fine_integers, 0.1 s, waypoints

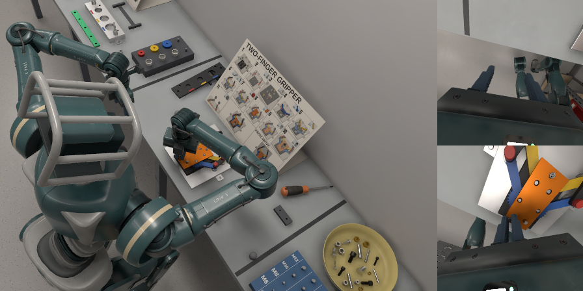R 353 -30 850, -1 0 -100, 46 -89 -1, 8. L 325 225 906, 0 0 -100, -26 -97 0, 65. Base. Camera -166 -463 1995, 47 27 -84, 65 -75 13
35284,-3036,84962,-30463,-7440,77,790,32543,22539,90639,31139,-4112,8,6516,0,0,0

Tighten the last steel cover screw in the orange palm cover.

35330,-2990,84949,-31098,4013,37,537,32499,22604,90620,31130,-4059,-4,6516,24,-20,-1
